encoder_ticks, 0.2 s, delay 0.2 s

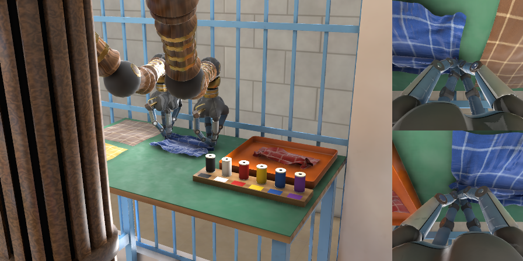R joints -30 38 14 51 -9 -85 -26, 758 55 11, 6 0 -100, 69 72 4, 0, tips 0 -9 181, 15 -2 174, 6 9 181, -6 2 182. L joints -31 37 60 70 -30 -87 -67, 756 263 11, 6 0 -100, -72 70 -5, 0, tips 0 11 181, 13 0 181, 0 -3 180, -11 3 183. Torso joints 515. Base. Camera -643 -751 618, 80 50 -33, 52 -85 -2
1702,2485,2202,2628,1941,1078,1753,0,0,-9,181,15,-2,174,6,9,181,-6,2,182,1691,2472,2730,2840,1705,1061,1285,0,0,11,181,13,0,181,0,-3,180,-11,3,183,515,0,0,2048

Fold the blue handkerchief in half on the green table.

1700,2479,2201,2644,1940,1078,1754,0,0,22,160,-9,0,157,0,-32,150,38,0,150,1683,2466,2731,2856,1714,1064,1283,0,0,-19,160,-27,0,150,0,37,150,33,0,150,515,0,0,2048
